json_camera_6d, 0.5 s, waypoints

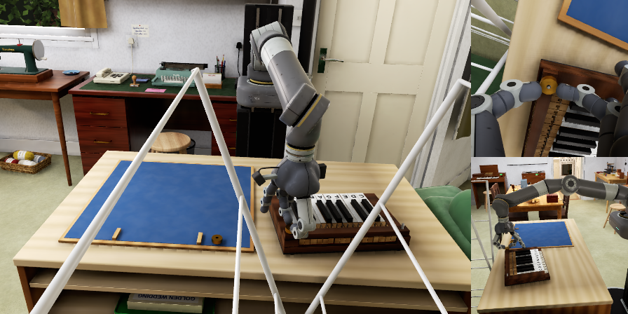R 128 159 870, -3 91 41, -27 -40 87, 18, tips 0 -22 158, 30 97 175, 0 19 160, -30 99 174. Base. Camera 570, 3 -91 -42
{"arm": {"position": [0.128, 0.159, 0.870], "rotation": [-0.961, 0.082, -0.262, -0.273, -0.405, 0.873], "gripper": 0.018, "thumb": [0.000, -0.022, 0.158], "index": [0.030, 0.097, 0.175], "middle": [0.000, 0.019, 0.160], "ring": [-0.030, 0.099, 0.174]}, "base": [0.000, 0.000, 0.000]}

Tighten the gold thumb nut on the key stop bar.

{"arm": {"position": [0.127, 0.159, 0.870], "rotation": [-0.962, 0.082, -0.262, -0.272, -0.408, 0.871], "gripper": 0.024, "thumb": [0.000, -0.025, 0.158], "index": [0.030, 0.095, 0.175], "middle": [0.000, 0.022, 0.161], "ring": [-0.030, 0.098, 0.175]}, "base": [0.000, 0.000, 0.000]}
